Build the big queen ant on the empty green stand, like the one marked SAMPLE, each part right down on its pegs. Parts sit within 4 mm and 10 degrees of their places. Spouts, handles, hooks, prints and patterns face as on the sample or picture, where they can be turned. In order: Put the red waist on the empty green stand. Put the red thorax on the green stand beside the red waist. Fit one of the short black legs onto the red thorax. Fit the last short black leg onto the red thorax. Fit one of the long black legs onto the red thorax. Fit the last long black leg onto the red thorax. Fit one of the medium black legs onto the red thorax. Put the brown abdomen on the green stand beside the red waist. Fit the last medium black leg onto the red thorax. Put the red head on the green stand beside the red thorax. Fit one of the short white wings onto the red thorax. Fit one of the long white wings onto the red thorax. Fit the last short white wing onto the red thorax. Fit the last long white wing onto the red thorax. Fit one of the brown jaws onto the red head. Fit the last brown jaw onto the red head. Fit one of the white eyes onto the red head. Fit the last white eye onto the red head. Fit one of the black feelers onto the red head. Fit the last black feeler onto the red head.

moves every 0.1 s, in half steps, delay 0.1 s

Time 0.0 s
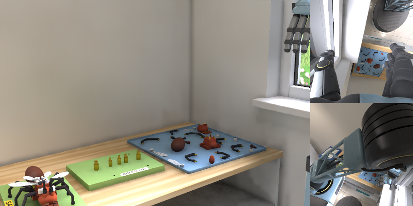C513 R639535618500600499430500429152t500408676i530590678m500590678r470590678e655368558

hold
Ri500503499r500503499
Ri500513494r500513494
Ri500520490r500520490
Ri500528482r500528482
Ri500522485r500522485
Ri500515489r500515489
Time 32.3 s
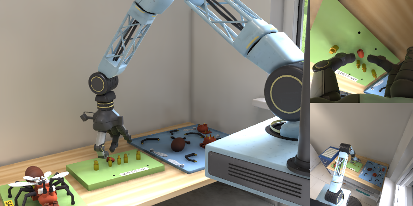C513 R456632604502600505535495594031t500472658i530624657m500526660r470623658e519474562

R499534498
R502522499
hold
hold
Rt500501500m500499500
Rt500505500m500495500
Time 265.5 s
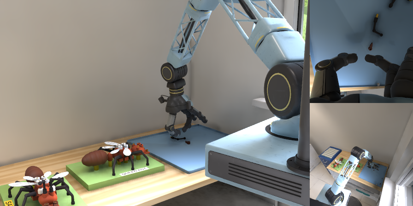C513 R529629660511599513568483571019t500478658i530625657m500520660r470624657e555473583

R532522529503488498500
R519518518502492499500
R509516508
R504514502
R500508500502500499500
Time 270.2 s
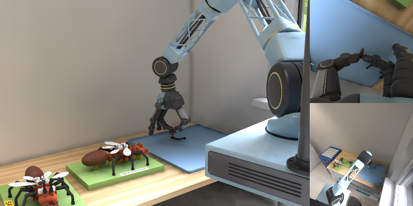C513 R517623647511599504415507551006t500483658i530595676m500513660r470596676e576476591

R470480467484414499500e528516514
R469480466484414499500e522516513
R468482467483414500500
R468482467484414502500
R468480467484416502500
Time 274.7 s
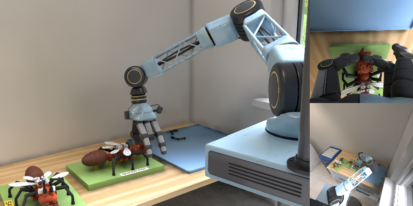C513 R488631616507598484551483416006t500483658i530595676m500513660r470594676e585511609

hold
hold
hold
hold
hold
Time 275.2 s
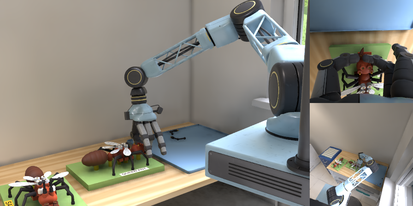C513 R488631616507598484551483416007t500483658i530595676m500513659r470594676e585512610

hold
hold
R499508496t500504498m500494498
R499504496t500499500m500499500
R499502496m500501500
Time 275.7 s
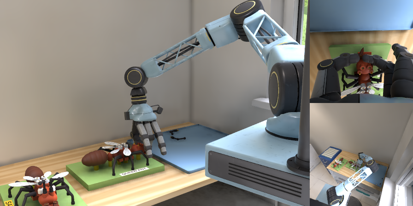C513 R488631616507598484551483416007t500483658i530595676m500513659r470594676e585512610

R499498496t500499500
R499488498t500499500m500502500
R499476498t500498500i500502499m500503500r500502499
R499468498t500497500m500505500
R499470498t500499500i500513493r500513494e505488496
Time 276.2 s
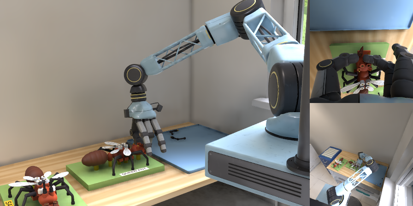C513 R487628616507598484551483416010t500481657i530595676m500514659r470595676e585510609

R500482500i500517491m500503501r500516491
Ri500519488m500501501r500520488
Ri500515489r500518488
R500500500i500511491r500514490
Ri500509493
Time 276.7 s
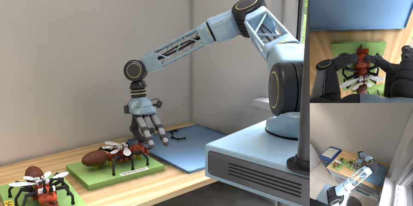C513 R487624616508598484551483416015t500480657i530617663m500518660r470619662e586508608

Rr500503497
R500496500t500501500i500503497m500498500
R507480502502506499500t500505500m500495500
R521464504505516496500m500495500
R548466514510538493500m500495500
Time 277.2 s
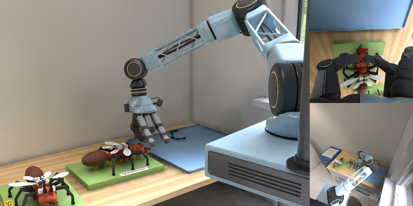C513 R488622616508599485548483414010t500482657i530621660m500515660r470621660e586507608

R574484522514558489500t500504500m500495500e536440475
R593500528519572486500m500495500e540440473
R599508529520578487500t500503500m500495500
R599512529522580489500t500504500
R600512530523580490500t500504500
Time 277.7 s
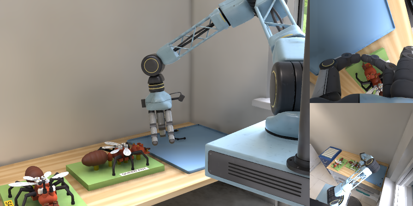C513 R509620622511599494493495400000t500487658i530620662m500508660r470621660e595491601

R600512530524580492500t500499500e518444464
R600512530525580494500t500501499i500503497m500495498r500502498e516450465
R600512530526580495500i500501499r500499501e513454468
R600512530526580495500i500499500r500498502e508456467
R600510530527580500500i500499500r500498502e503458468
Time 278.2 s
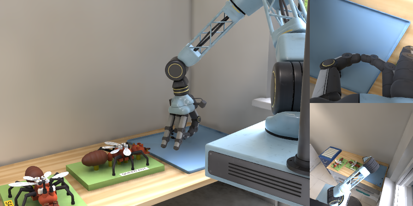C513 R535623630517598505429516431000t500487658i530618663m500507660r470619662e600477592

R600512530528578501500e503462470
R600512530530578503500i500503498r500498501e501466474
R599512529531578504500e498474477
R594512529530576507500e497476480
R593510528530572507500i500502498r500503498e498482484
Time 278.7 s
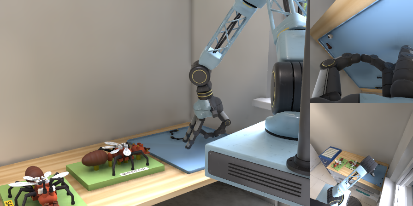C513 R561627638522596516403523498000t500487658i530615665m500507661r470613667e601468585

R590510527529568508500m500497498
R588512527529566508500t500501499
R585512527530564510500
R582512526530562513500m500498498
R576510521527556512500e478494497
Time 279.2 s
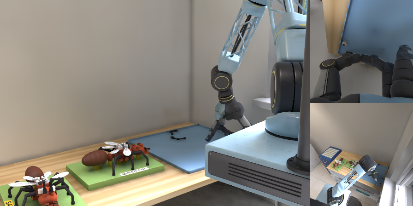C513 R583630645527593526419507558000t500487658i530611668m500507660r470616664e600465582

R560512517522546509500
R540512513518532507500
R529516508512522506500
R522516506507514502500
R506514505
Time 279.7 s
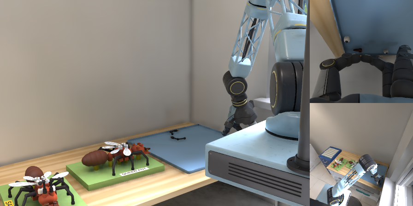C513 R596633648529591531442491581000t500487658i530611668m500507660r470616664e598465583

R500510503
hold
R500502497
hold
hold
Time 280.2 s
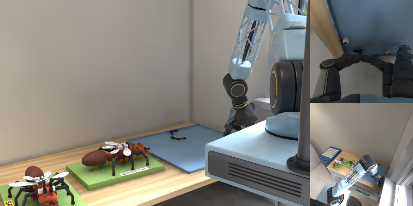C513 R597635649530590531443491582000t500487658i530611668m500507660r470616664e598467584

hold
R508506507505500504500
R514514512508500507500
R521520514509500508500t500500499
R522520516509500508500
R522516516
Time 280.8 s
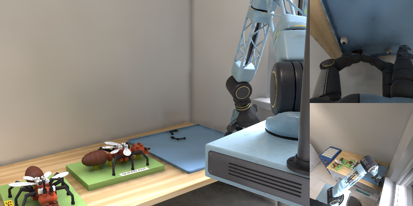C513 R599638651527590534444485581000t500487658i530611668m500507660r470616664e600469586

R522512513502500503500
R517510510
R511510504
R502508503t500501500
R498508501
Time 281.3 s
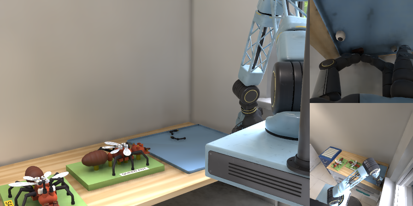C513 R604641654524590537444482581000t500487657i530611668m500507660r470616664e605472587

R497504500
R493504498498502501500
R488500497497502502500
R483500498498502504500
R479500498496504505500
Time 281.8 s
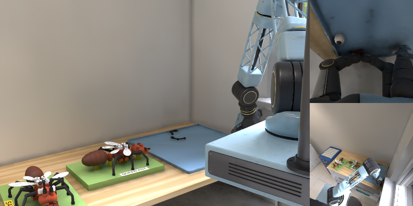C513 R603642653524590536445482582000t500487657i530611668m500507660r470616664e605473588

R476500495495504506500
R473500498494504505500t500502500
R474500495494504505500
R472500496495506506500
R472500496495506506500t500501499
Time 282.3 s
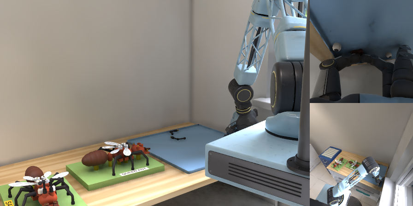C513 R597643653521593531449483584000t500487658i530611668m500507660r470616664e601473588

R475498496495504506500
R475500496494504505500
R476500495495504506500
R476500495495504506500
R482500496
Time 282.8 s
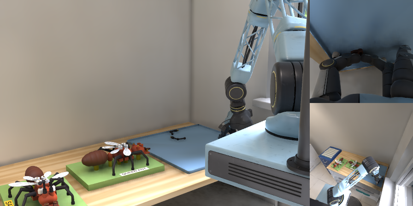C513 R590643652517595526453485587000t500487657i530611668m500507660r470616664e601473589

R486500498497502502500
R492496499497502502500
R500490500
R504484499
R502480499
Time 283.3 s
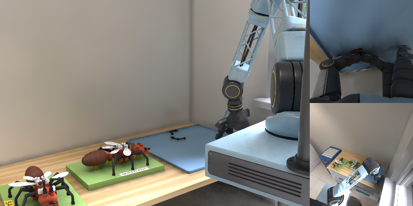C513 R587642651515596523455486588000t500487657i530611668m500507660r470616664e603473588

R500484500
hold
hold
hold
R488484491501508502500
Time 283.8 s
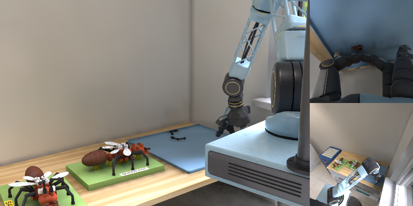C513 R587639651515596523455486588000t500487657i530611668m500507660r470616664e604471587

R478470484501520504500
R475468484503544508500t500498500m500502500r500502498e487478482
R486480488504566512500t500493500i500513490m500509500r500505496
R495490496505580514500t500491501i500511491m500513500r500508493
R497494500507584512500i500511491r500509492
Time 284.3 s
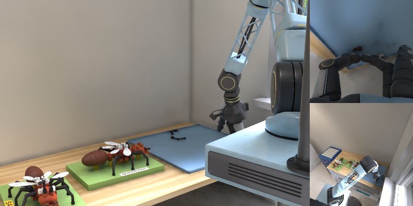C513 R583634648516596521483482597001t500485657i530613667m500509660r470616664e601467584

R498496501507586510500i500508493r500505496e476502505
R500498503507586510500t500498500i500505496r500505496
R502498503509584508500i500504497
R501498502508584507500m500499500r500502498
R500498503509582506500m500499500e471504504
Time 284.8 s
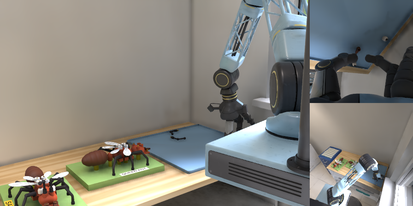C513 R583633649520597513556478580019t500478658i530624658m500520660r470624658e594467584

R504500502508576504500
R503502500507562502500
R500504500506546501500
R498506501506532501500
R501508502504522499500
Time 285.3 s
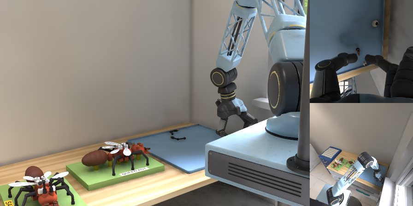C513 R584633649522597506592477531018t500478658i530624658m500519660r470623659e588468585

R500510500502512499500
R500512500e500510507
hold
R500504500500500500500
R500500500
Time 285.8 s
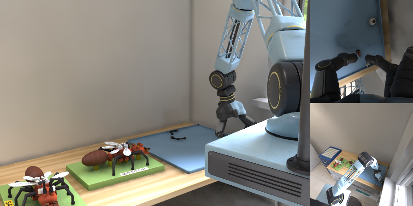C513 R584635649523597505595476521018t500478658i530624658m500519660r470623659e586470587

hold
hold
hold
R499514498500502500500
R498530497501504502500
R498538497
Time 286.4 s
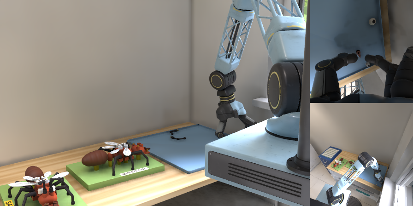C513 R584636649523597505595476520018t500478658i530624658m500519660r470623659e585470587

R498530497
R499516498
hold
Rt500501500m500499500r500502498
Rt500505500m500495500
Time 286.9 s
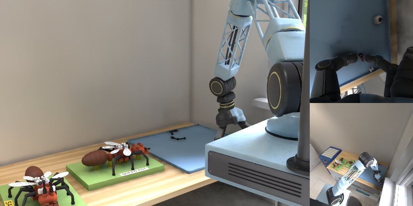C513 R583642649522597505595477519018t500478657i530624658m500519660r470623659e583474590

R500502500
Rm500495500
Rt500504500m500495500
Rm500495500
Rt500499500m500499500
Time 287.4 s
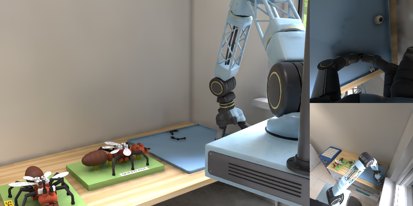C513 R583642649522597505595477519008t500483658i530624658m500514660r470622659e583474590

Rt500501499i500499500m500496498r500501499
Ri500497502m500495497r500499501
Rt500503499i500496503r500498502
Ri500499501r500498502
Ri500501499m500494498r500497502
Rt500504498i500501499m500494497r500496503
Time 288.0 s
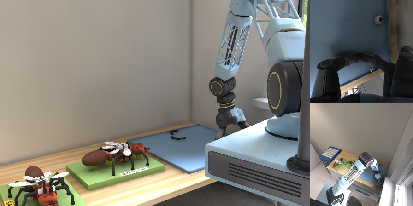C513 R583642649523597506595477519007t500483658i530615665m500513660r470620661e583474590

R500498500i500499501m500493497r500497502
R500478500t500505497i500499501m500492496r500499500
R495458496500496500500m500491496r500501500
R470452487497484502500t500506497i500498501r500501499e515466474
R439462475494466505500t500507497i500497502m500490495r500501499e514470475
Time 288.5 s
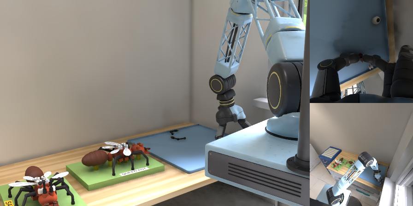C513 R583638648523597506595477519007t500483658i530614666m500513660r470610669e584471588

R408474464492448506500t500507496i500497502m500489494r500497502e504474479
R387480452492436509500t500508496i500494504m500488494r500494504e496478481
R376482448492430509500e494482485
R376484448492428509500e493488488
R373482447493428508500i500497502r500497502e492490489
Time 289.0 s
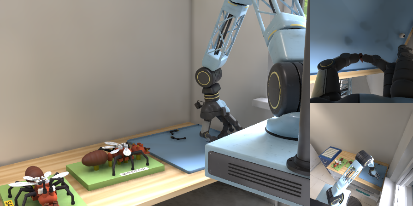C513 R559631639514599508577484561006t500483658i530608670m500513660r470607671e584465582

R373484447496428508500e490494493
R373484447499428508500e486496495
R376484448499428508500e483498498
R375484446500428507500e480502500
R376484448503428508500e478504501
